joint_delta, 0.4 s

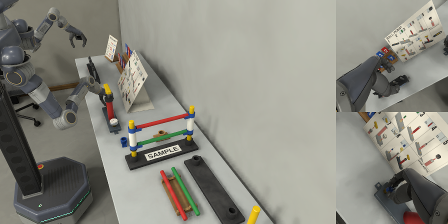R joints 21 33 -76 91 9 -69 40, 473 22 58, -1 0 -100, 94 34 -1, 9, tips 14 34 124, 24 58 125, 5 57 125, -10 42 56, -22 42 51. L joints 86 69 -50 121 74 -101 19, 379 358 344, -1 0 -100, -100 1 1, 46, tips 15 -16 124, 23 -77 126, 7 -77 125, -10 -40 66, -21 -39 59. Torso joints 603. Base. Camera 308 -1421 1012, 31 75 -59, 93 -37 2

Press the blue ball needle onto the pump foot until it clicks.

R503497498501497501499505t500497500i500504500m500503500r500500500l500500500 L500499499500499500500500t500501500i500499500m500500500r500500500l500500499 B500500500
